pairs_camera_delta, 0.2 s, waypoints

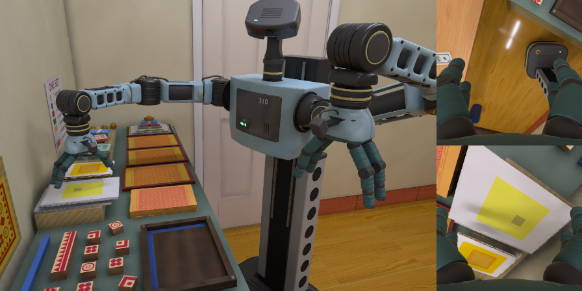R -393 91 912, -1 94 34, -69 24 -69, 112, tips 19 -83 121, 19 82 121, -19 81 121, -19 -83 121. L 204 62 531, -1 94 34, -63 -27 73, 112, tips 19 66 131, 19 -66 131, -19 -66 131, -19 66 131. Base. Camera 472, 1 -94 -34

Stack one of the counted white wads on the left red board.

R: position x=-3 y=+4 z=+4 rotation rx=+0.4 ry=-25.4 rz=-9.3 thumb thumb_x=+0 thumb_y=+0 thumb_z=+0 index index_x=+0 index_y=+0 index_z=+0 middle middle_x=+0 middle_y=+1 middle_z=-1 ring ring_x=+0 ring_y=+0 ring_z=+0 | L: position x=+0 y=+0 z=+0 | base forward=+0 left=+0 turn_left=+0.0
